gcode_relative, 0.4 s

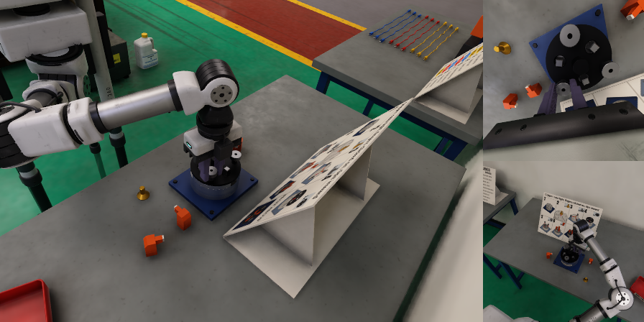R 721 101 945, 1 0 -100, 12 99 0, 25. Base. Camera 1065 -232 1467, -44 55 -71, 70 70 12

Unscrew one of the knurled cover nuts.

G91 G1 X-0.3 Y-0.7 Z0.4 A-0.3 B0.5 C44.2 S40.2
